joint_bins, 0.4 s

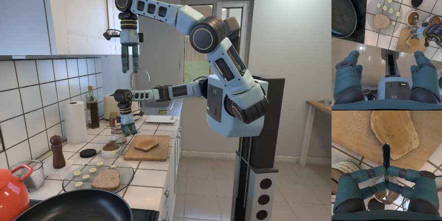R joints 74 31 -71 85 -102 104 123, 506 -146 79, -10 -4 -99, -31 95 0, 1, tips 19 -9 108, 19 8 108, -19 7 108, -19 -8 108. L joints 151 3 -136 51 -22 107 -58, 472 88 443, 0 0 -100, 0 -100 0, 112, tips 19 66 131, 19 -66 131, -19 -66 131, -19 66 131. Torso joints 747. Base. Camera 428 892 489, -10 -96 -25, -99 11 0

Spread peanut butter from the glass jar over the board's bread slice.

123 126 124 121 123 120 124 1 128 128 128 128 128 128 128 128 128 128 128 128 128 128 128 127 128 128 128 255 128 128 128 128 128 128 128 128 128 128 128 128 128 128 128 128
